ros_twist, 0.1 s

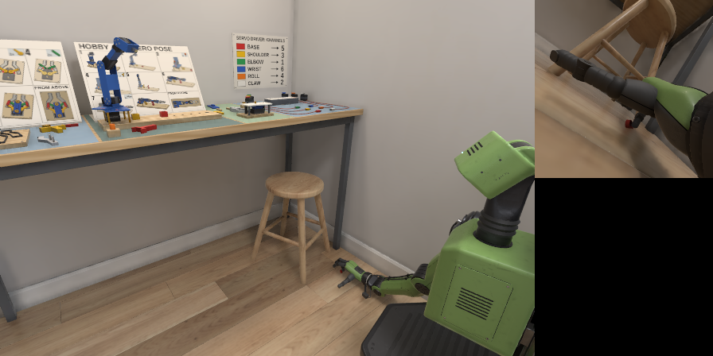R 573 -396 14, 75 -10 -66, 65 -7 75, 49, tips 123 19 41, 21 82 126, 4 83 126, -11 44 113. Base. Camera 56 715 990, 63 -69 -37, -74 -67 0

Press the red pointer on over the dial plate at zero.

twist: {linear: {x: 0.015, y: 0.010, z: 0.000}, angular: {x: 0.00, y: 0.00, z: 0.00}}
gripper: {position: 0.049}
thumb: {thumb_x: 0.000, thumb_y: 0.000, thumb_z: 0.000}
index: {index_x: 0.000, index_y: 0.000, index_z: 0.000}
middle: {middle_x: 0.000, middle_y: 0.000, middle_z: 0.000}
ring: {ring_x: 0.000, ring_y: 0.000, ring_z: 0.000}
cmd_vel: {linear: {x: 0.000, y: 0.000}, angular: {z: 0.00}}
